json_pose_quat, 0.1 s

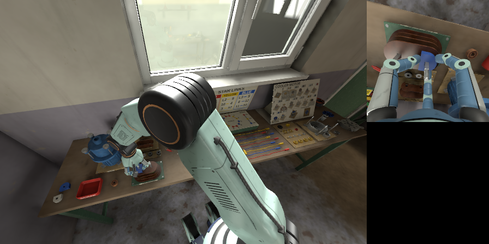R 400 267 805, -1 1 -100, 51 86 0, 32, tips 0 -25 146, 22 12 146, -19 11 146. Base. Head -26 46. Camera 51 175 1428, 63 -30 -72, -44 -90 0
{"arm": {"position": [0.400, 0.267, 0.805], "rotation": [0.005, -0.263, -0.965, -0.003], "gripper": 0.032, "thumb": [0.000, -0.025, 0.146], "index": [0.022, 0.012, 0.146], "middle": [-0.019, 0.011, 0.146]}, "base": [0.000, 0.000, 0.000], "head": [-0.451, 0.800]}

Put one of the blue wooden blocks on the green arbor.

{"arm": {"gripper": 0.019, "thumb": [0.000, -0.024, 0.146], "index": [0.021, 0.011, 0.146], "middle": [-0.018, 0.011, 0.145]}}
